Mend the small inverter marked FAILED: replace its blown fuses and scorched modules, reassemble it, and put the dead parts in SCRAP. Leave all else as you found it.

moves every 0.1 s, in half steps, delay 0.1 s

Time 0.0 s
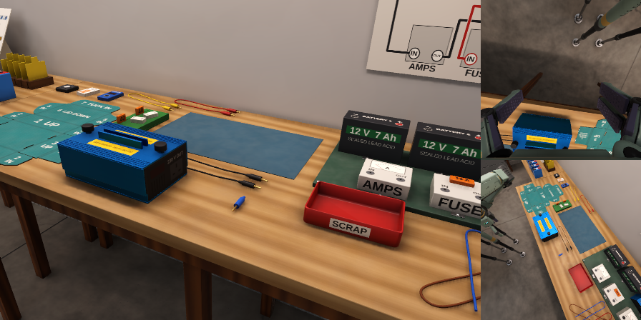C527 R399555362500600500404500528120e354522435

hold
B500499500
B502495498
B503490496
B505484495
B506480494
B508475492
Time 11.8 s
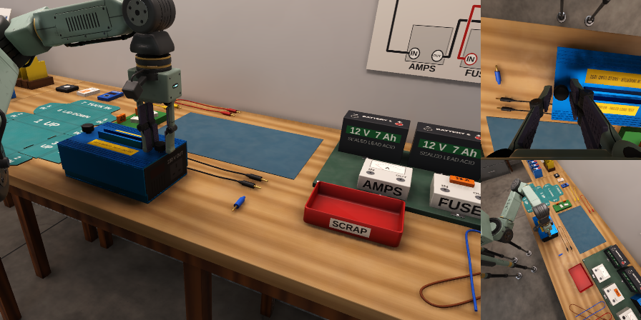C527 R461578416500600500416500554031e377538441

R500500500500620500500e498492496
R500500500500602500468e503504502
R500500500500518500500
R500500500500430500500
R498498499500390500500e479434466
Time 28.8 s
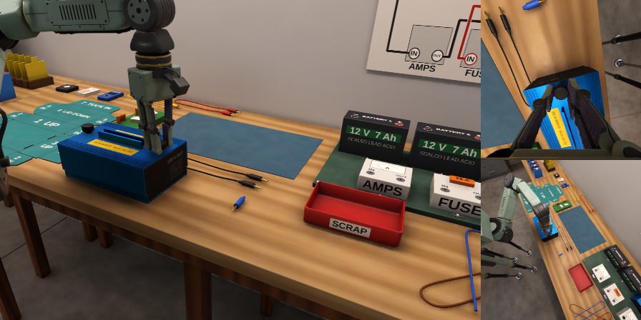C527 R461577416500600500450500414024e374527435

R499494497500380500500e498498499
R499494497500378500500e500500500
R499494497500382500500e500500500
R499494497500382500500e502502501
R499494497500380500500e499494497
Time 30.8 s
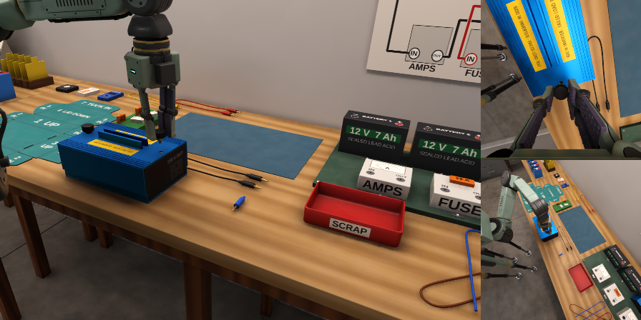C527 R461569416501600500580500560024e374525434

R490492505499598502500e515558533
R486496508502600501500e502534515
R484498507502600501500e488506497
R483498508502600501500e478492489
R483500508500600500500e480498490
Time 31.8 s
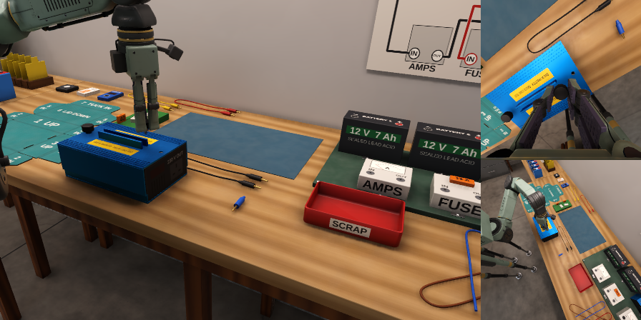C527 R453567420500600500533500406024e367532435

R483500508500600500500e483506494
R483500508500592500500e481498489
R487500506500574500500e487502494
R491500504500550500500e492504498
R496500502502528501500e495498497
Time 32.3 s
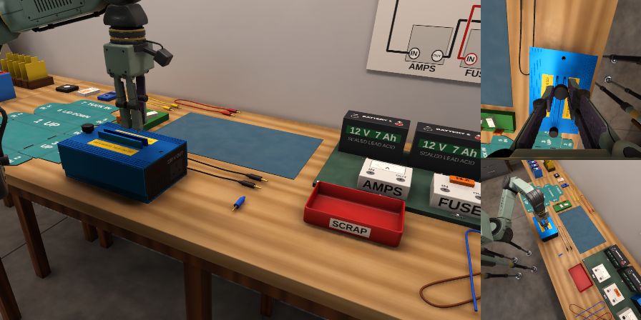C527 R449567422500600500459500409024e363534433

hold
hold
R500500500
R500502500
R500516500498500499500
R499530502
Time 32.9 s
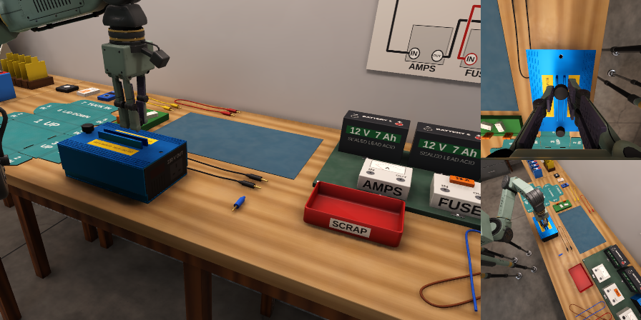C527 R449569422500600500456500410024e363534433

R499530502
R500522500
hold
R500502500
hold
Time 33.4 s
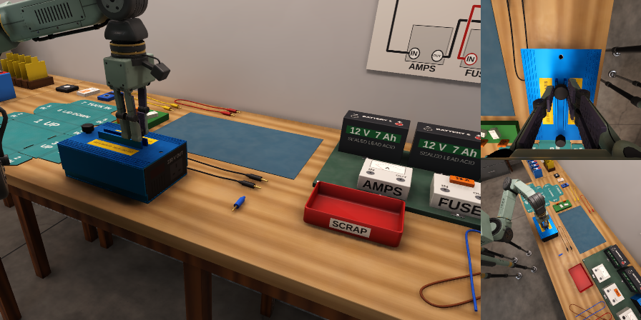C527 R449574422500600500456500410024e362537434

hold
R500500500500500500510
hold
hold
hold
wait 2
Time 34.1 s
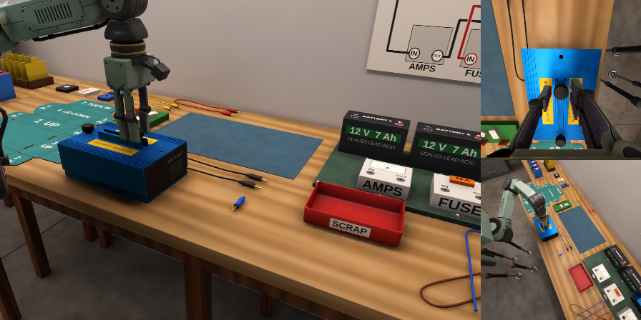C527 R449574422500600500456500410034e362537434

R500484500500502500500
R499456502500504500500
R486450508500528500500e493472484
R463474517500568500500e467480470
R449494525500594500500e449494464
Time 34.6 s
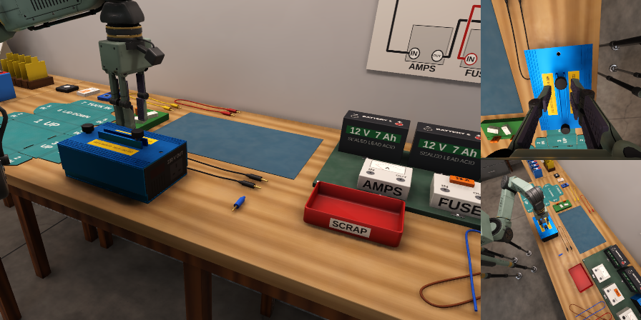C527 R445566424500600500435500424034e359532430

R444502527500604500500e445504464
R445504525500604500500e450510467
R445504525502606501500e453512466
R444504527502608501500e452500456
R444504527500606500500e456496454
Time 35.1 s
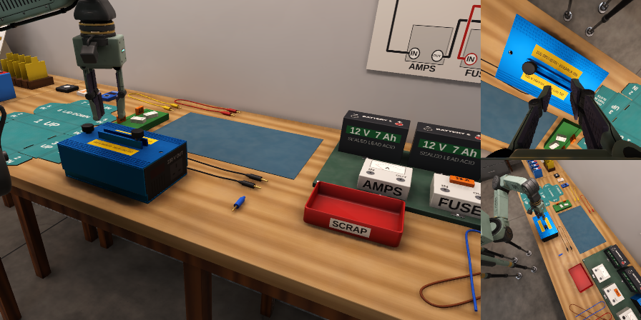C527 R431566431500600500400500503034e347535423

R444504527500606500500e459500456
R447506526500602500500e464502459
R457504521502584501500e475512475
R470502514502562501500e487522494
R482502510502538501500
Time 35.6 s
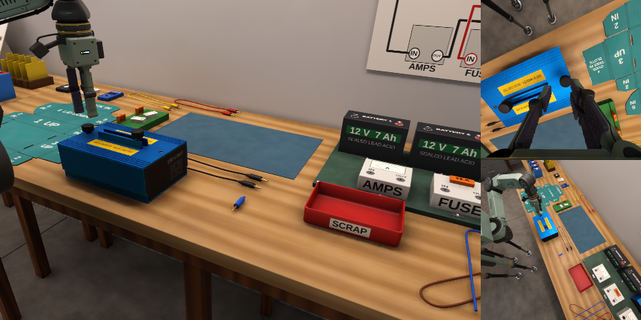C527 R417567438501600500443501582034e336538412

R492500505
R498500499499504502500
hold
hold
R501518498
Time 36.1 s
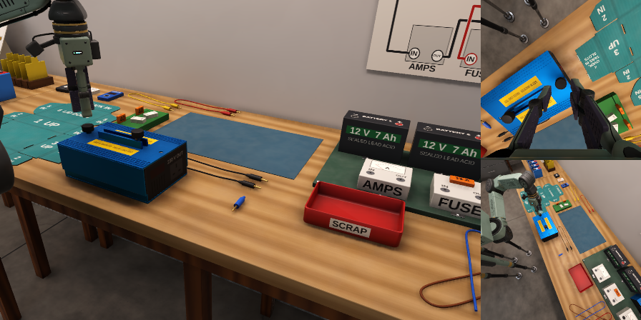C527 R416568438500600500449500586034e336539413

R501536498500498500500
R500540500
R500536500
R500528500
R500518500500500500466
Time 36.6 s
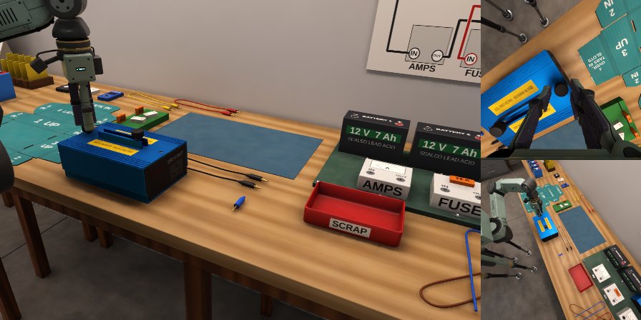C527 R416577438500600499449501586034e334544413

R500510500
hold
hold
hold
hold
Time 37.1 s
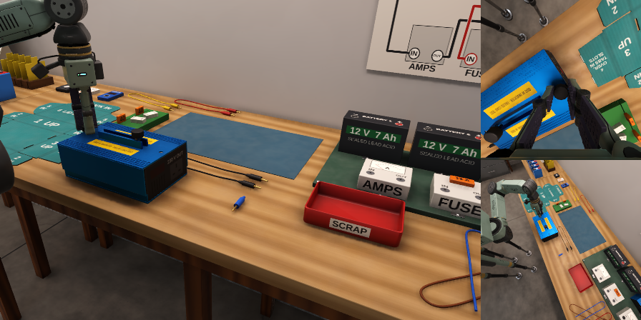C527 R416578438500600500449500586024e334545413

hold
hold
R499498497500492500500
R499498497500452500500e495468481
R501498498500408500500
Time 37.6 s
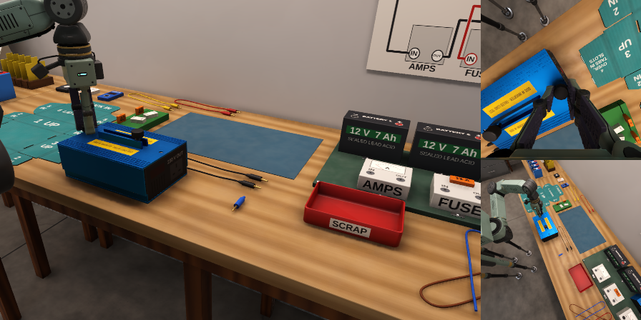C527 R416578438500600500436500577023e334542412

R501498498500388500500
R501498498500382500500e501432461
R501498498500384500500
R501498498500384500500e504464479
R501498498500382500500e503498499
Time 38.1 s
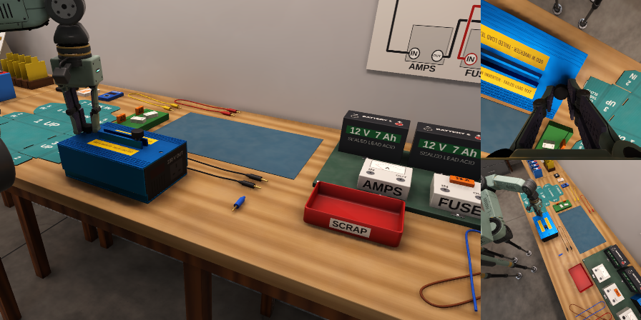C527 R416578438500600500402500481023e333528403

R501498498500382500500e501506506
R501498498498386499500e502492497
R501498498498382499500e501494498
R501498498500382500500e500504504
R501498498500382500500e500506504
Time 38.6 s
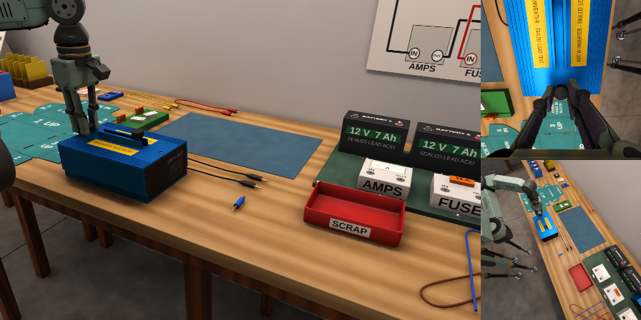C527 R416578438500600500472500404023e334528403

R503498499500382500500e502492497
R503498499500384500500e501496498
R503498499501386498500e498508503
R503498499501382498500e498506503
R503498499500384500500e499494497
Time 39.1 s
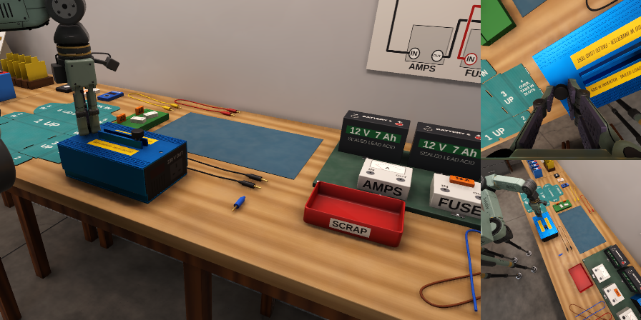C527 R416578438500600500573500432023e334528404

R503498499500386500500e501496498
R503498499500384500500e499504502
R503498499500382500500e499502502
R502498501500382500500e499494497
R502498501500382500500e499496497
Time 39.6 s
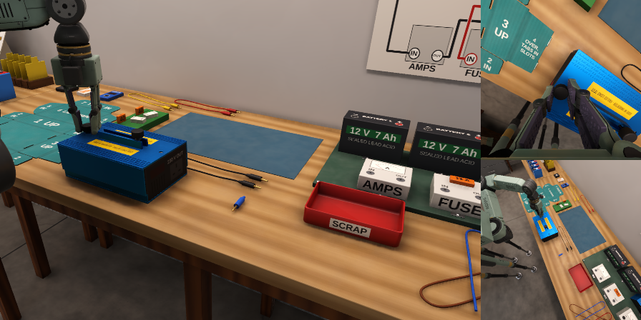C527 R416578438500600500594500534023e334528403

R502498501500386500500e498506503
R500498500500382500500e498506503
R500498500502386501500e500492496
R500498500502394501500e501496498
R500498500500434500500
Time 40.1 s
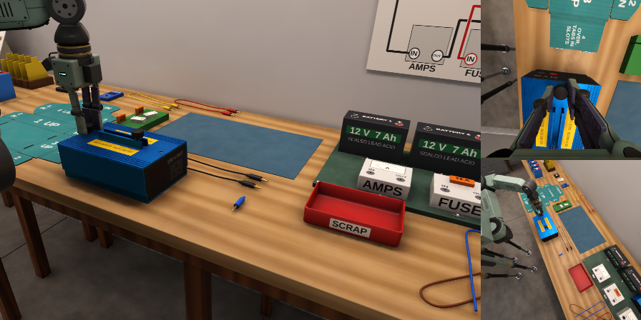C527 R416578438500600500516500599023e334528403

R500498500500476500500
hold
Re499504502
hold
hold
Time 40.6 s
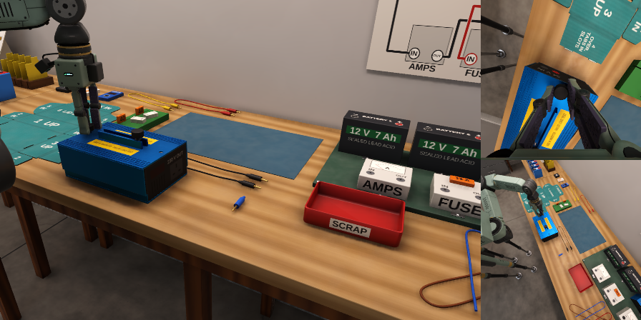C527 R416578438500600500505500600023e334528403

hold
hold
R500498500500550500510
R500498500500600500508
R500498500500618500500e497552531
R500500500500616500500e498532518
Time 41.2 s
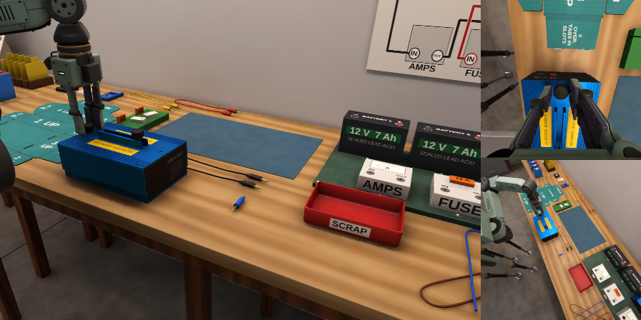C527 R416578438500600500560500580031e333536408

R501502498500618500500e500508504
R500500500500618500500e500498500
R500500500500620500500e499494497
R500500500500618500500e500500500
R500500500500620500500e498500499
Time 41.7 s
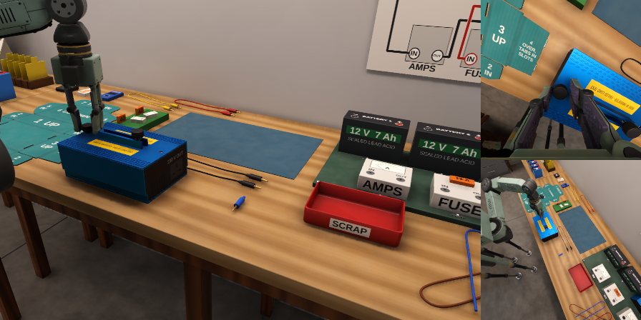C527 R416578438500600500598500480031e333537409

R500500500500618500500e499498497
R500500500500618500500e499504502
R500500500500620500500e499504502
R500500500500616500500e498498499
R500500500500616500500e499492494
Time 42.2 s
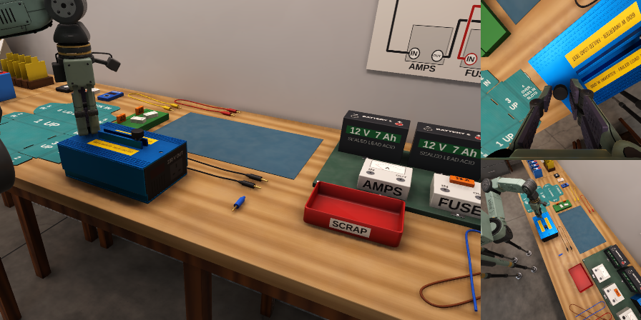C527 R416578438500600500525500403031e333537409

R500500500500620500500e500500500
R500500500500618500500e499504502
R500500500500620500500e499498497
R500500500500616500500e500502500
R500500500500618500500e500508504
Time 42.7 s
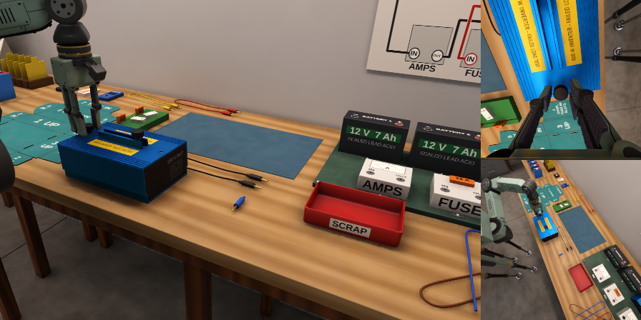C527 R416578438500600500423500436031e333537409

R500500500500618500500e500500500
R500500500500618500500e500492496
R500500500500618500500e501496498
R500500500500616500500e501504503
R500500500500602500468
